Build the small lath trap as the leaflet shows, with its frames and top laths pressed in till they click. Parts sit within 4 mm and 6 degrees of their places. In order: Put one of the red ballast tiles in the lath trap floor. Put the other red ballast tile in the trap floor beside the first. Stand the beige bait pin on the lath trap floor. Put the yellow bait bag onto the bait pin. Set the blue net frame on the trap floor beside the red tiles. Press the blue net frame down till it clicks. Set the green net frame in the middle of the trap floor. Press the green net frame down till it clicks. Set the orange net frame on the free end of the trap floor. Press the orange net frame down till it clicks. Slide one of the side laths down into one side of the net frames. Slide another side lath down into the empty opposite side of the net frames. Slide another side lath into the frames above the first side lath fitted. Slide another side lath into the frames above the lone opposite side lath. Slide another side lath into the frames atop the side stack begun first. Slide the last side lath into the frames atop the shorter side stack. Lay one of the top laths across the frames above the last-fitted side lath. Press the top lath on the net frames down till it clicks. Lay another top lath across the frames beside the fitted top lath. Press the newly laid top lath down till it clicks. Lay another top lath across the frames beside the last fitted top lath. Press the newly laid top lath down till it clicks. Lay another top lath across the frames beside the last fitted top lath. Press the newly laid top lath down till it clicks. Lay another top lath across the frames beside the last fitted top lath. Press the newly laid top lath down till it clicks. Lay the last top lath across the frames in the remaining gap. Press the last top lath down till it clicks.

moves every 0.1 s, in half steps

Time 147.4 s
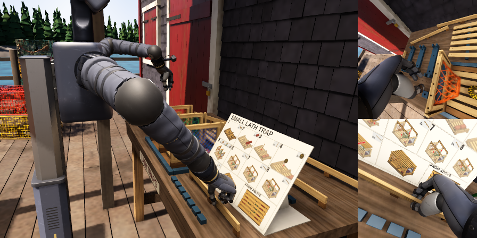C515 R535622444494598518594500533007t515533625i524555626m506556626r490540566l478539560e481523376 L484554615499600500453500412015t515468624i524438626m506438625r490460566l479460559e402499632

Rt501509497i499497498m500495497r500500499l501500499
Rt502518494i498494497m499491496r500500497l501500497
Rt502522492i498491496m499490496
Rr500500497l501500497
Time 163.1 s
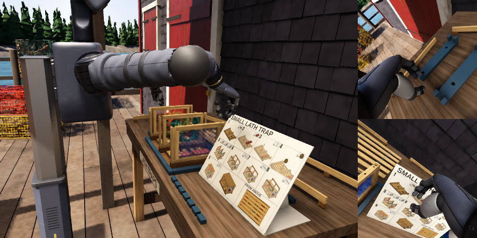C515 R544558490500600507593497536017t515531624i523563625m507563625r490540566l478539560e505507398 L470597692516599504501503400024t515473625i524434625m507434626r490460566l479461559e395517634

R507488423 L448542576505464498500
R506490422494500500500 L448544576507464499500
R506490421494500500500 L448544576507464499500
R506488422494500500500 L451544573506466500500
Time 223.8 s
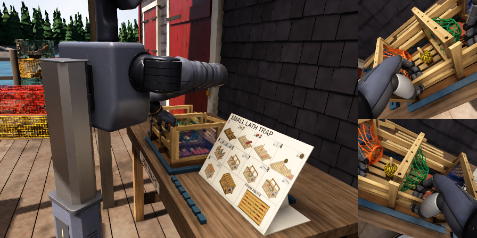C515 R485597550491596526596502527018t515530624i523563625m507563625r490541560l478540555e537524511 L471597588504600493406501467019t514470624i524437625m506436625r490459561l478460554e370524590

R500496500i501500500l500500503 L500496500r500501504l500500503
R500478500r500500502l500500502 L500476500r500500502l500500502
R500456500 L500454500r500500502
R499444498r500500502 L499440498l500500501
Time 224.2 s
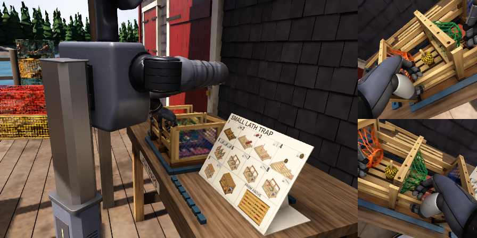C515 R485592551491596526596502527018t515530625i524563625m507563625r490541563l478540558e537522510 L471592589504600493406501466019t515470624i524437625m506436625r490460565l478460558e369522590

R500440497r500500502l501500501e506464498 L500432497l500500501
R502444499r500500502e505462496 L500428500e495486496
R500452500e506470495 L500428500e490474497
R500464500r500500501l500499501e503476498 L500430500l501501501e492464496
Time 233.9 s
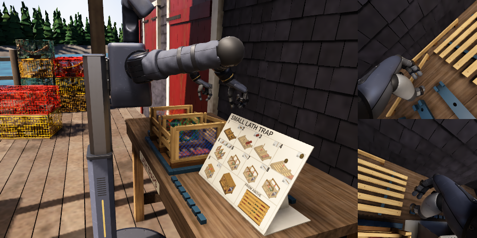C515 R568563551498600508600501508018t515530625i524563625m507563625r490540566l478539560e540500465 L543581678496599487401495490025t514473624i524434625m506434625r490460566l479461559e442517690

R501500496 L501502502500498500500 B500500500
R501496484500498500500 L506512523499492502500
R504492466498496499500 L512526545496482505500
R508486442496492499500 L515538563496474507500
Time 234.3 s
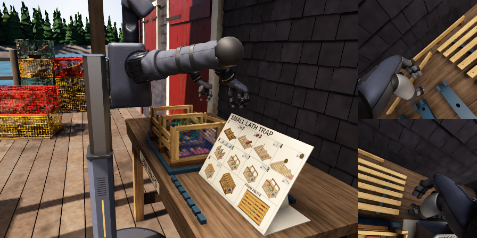C515 R569562547499600507600501510018t515530625i524563625m507563625r490540566l478539560e538501461 L544584683495599485402493483025t514473624i524434625m506434625r490460566l479461559e444518690

R511482424496490499500 L519546574496470507500
R513480412496490499500 L517546580494470507500
R512480408494488498500e438506424 L517546580494468507500
R511478410494488498500 L516548582495468505500
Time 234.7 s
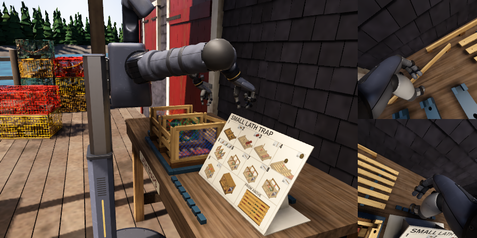C515 R571558529499600504598500518018t515530625i524563625m507563625r490540566l478539560e526502444 L548594700494598479409486462025t514473624i524434625m506434625r490460566l479461559e453522689

R513480412496488501500 L517552580495470505500
R513482418496490501500 L515558573495472505500
R513484427494490498500 L514562562495476505500
R508490450 L508558544497482503500
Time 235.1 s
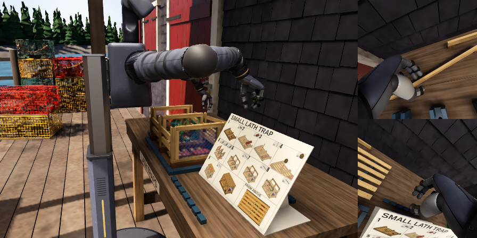C515 R574554511500600500597500526018t515530625i524563625m507563625r490540566l478539560e513507432 L552607715495596473419480444025t514473624i524434625m506434625r490460566l479461559e465530684

R503494474498496499500 L504546522500490500500e534522483
L504526509e517510490
L501508504
hold
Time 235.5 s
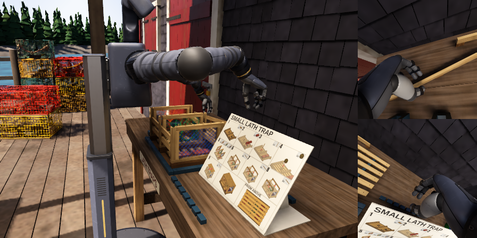C515 R574554507500600499596500528018t515530625i524563625m507563625r490540566l478539560e511508430 L552614718496596472422479441025t514473624i524434625m506434625r490460566l479461559e470533681

hold
L500518500
L498538499
R500500500 L498542499
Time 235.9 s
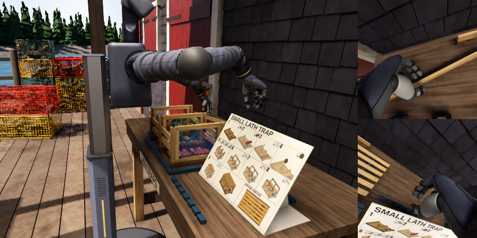C515 R574554507500600499596500528018t515530625i524563625m507563625r490540566l478539560e511508430 L552617718496596472422480441025t514473624i524434625m506434625r490460566l479461559e471536680

L500532500
L500518500
L500506500
hold
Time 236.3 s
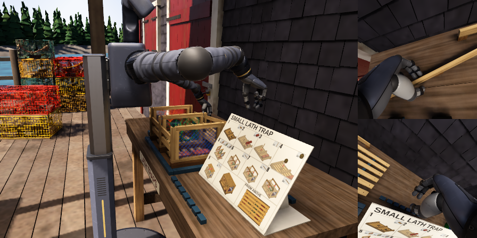C515 R574553507500600499596500528018t515530625i524563625m507563625r490540566l478539560e511508430 L552622718496596472422480441025t514473624i524434625m506434625r490460566l479461559e473539678

Lt501496500i500504500m500504500
Lt501495500i500505500m500505500
Li500505500m500505500
Lt500496500i500505500m500505500
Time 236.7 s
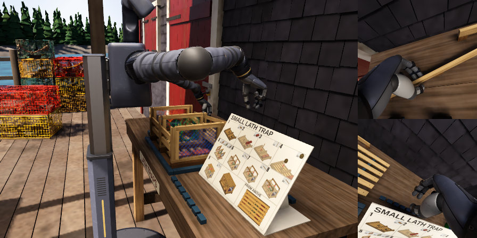C515 R574554507500600499596500528018t515530625i524563625m507563625r490540566l478539560e511508430 L552622718496596472422480441016t515469624i524438625m506438625r490460566l479461559e473539678

Lt500497500i500505500m500505500
Lt500497500i500506500m500505500
Lt500496500i500506500m500505500
Lt500501500i500506500m500500499
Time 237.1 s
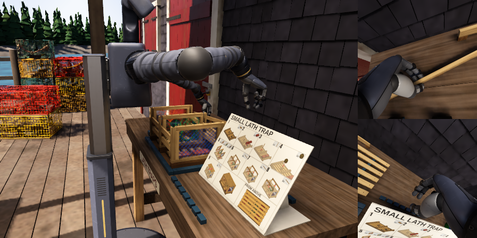C515 R574554507500600499596500528018t515530625i524563625m507563625r490540566l478539560e511508430 L552622718496596472422480441008t515467625i524444626m506443626r490460566l479461559e473539678

Lt500496499i499502499m500502499
Lt501487496i498505497m500505497r500500498l500500498
Lt502479493i497507496m499509496r500500497
Lt502480493i498509496l501500497
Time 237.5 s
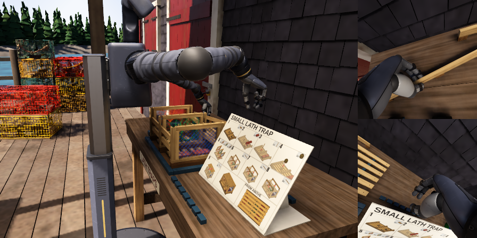C515 R574554507500600499596500528018t515530625i524563625m507563625r490540566l478539560e511508430 L552622718496596472422480441005t515464624i524445625m506444625r490460564l479461558e473539678

Li498510496m499510496r500500497
Li498511496r500500497l501499497
Lr500500497
Lr500500497l500500498
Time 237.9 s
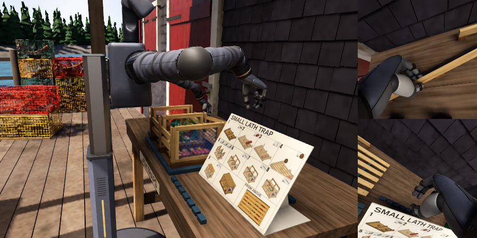C515 R574554507500600499596500528018t515530625i524563625m507563625r490540566l478539560e511508430 L552622718496596472422480441004t515464624i524445625m505445625r490460561l479460555e473539678

Lr500500497l500500498
R497498503t500496500i500504500m500504500 L500496500
R488492520501500502500t500494500i500506500m500506500 L500472500
R477484537503498503500 L501446498m500509495r499499498l500499499
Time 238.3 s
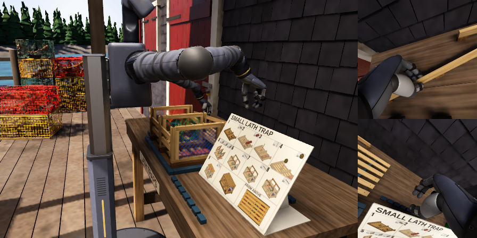C515 R573553509499600500596501528025t515527625i524567625m507567625r490540566l478539560e512507431 L552620718496596472422480441004t515464624i524445626m505445625r491460558l479460553e472538679

R470484548503496503500 L498430491
R467490549503496505500e522478519 L493426479
R471496542503496505500 L489434451498504499500i498510496r500498499l500499499e449448527
R478498533 L485444421496508499500e447450525
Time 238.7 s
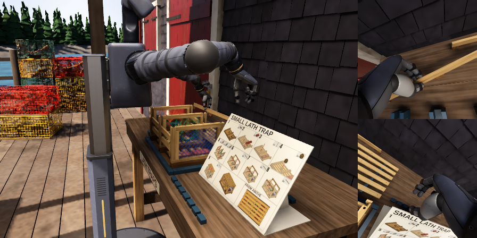C515 R567550519496600502595503531030t515524625i524569625m507569625r490540566l478539560e516503435 L551605713496596472421480442004t515464624i524445626m506446625r490459557l478459551e463527685

R484500527503498503500 L483452406496510499500
R485500523 L482460403496510499500
R485500523501498502500 L482464401496510499500
R486500521501498502500 L484464402494510498500
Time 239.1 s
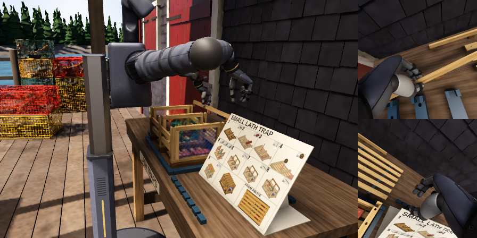C515 R563550525494600503595504532030t515524625i524569625m507569625r490540566l478539560e519502437 L547595692495596471417480448004t515464624i524445625m506445625r490457556l478458551e452520689

R488500521 L484464402494508498500
R487500523501498502500 L484462402496508499500
R485500525 L482462401496508499500e489484503
R482500526 L482464403496508499500
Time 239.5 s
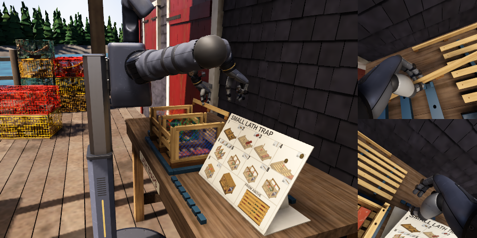C515 R560550530493600504594506533030t515524625i524569625m507569625r490540566l478539560e522500441 L543587671495595469414480453004t515464624i524445625m506445625r490457556l478458551e447517690

R479500531502500501500 L482464403
R478500535 L482464403498504501500
R477498537 L484464402498504501500
R477500537 L484464402498504499500e522486496
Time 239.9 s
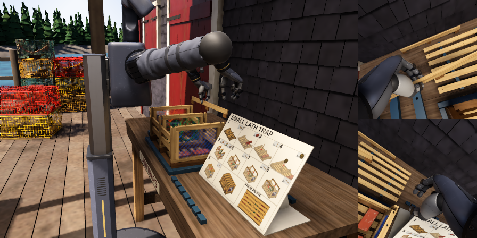C515 R555550538493600505594506533030t515524625i524569625m507569625r490540566l478539560e527497446 L539579649494595468412479456004t515464624i524445625m506445625r490457556l478458551e449515689

R477500537 L484464404e528484496
R476498539 L484464404498504499500e535484493
R476498539 L482464403e548482486
R475500537 L482464403e552482486
